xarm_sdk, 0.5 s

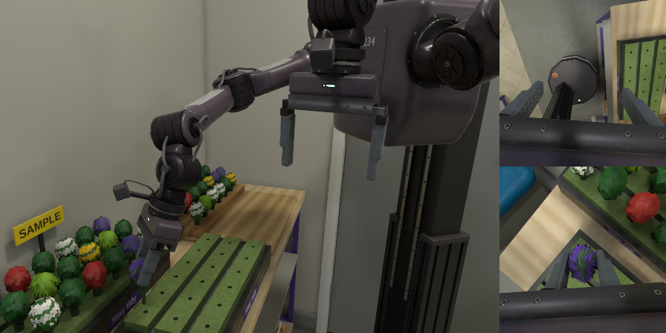R 599 67 162, 38 9 -92, 23 -97 0, 35. L 332 260 416, 0 0 -100, 72 -70 0, 110. Base. Camera 566 690 546, -26 -93 -28, -96 26 2
right.set_servo_cartesian([599.3, 67.0, 161.6, 179.8, -22.7, 13.6])
right.set_gripper_position(271)
left.set_servo_cartesian([331.9, 260.1, 416.4, 180.0, 0.0, 45.9])
left.set_gripper_position(850)
base.move(0.0, 0.0, 0.0)

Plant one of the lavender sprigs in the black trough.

right.set_servo_cartesian([598.0, 65.5, 137.7, 179.7, -22.7, 13.6])
right.set_gripper_position(229)
left.set_servo_cartesian([331.9, 260.0, 416.5, 180.0, -0.1, 45.9])
base.move(-0.1, 0.0, 0.0)
